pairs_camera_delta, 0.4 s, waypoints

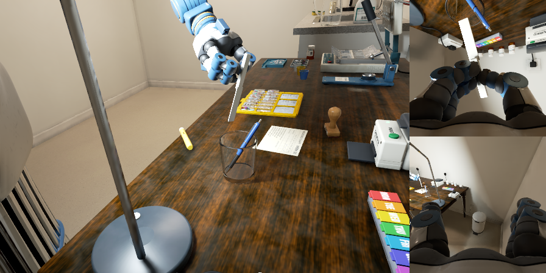R -720 29 -62, 100 3 -9, -9 44 -89, 115, tips 0 -72 116, 15 70 117, -15 70 117. L 64 -132 525, 46 81 -36, 84 -27 47, 0, tips 0 13 108, 15 -6 109, -15 -12 112. Camera 354, -8 -88 -46

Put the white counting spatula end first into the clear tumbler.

R: position x=+0 y=+0 z=+0 | L: position x=+9 y=+12 z=+2 rotation rx=+1.4 ry=+3.9 rz=-1.1 grip=+1 thumb thumb_x=+0 thumb_y=-3 thumb_z=-1 index index_x=+0 index_y=-1 index_z=+1 middle middle_x=+1 middle_y=+6 middle_z=-4
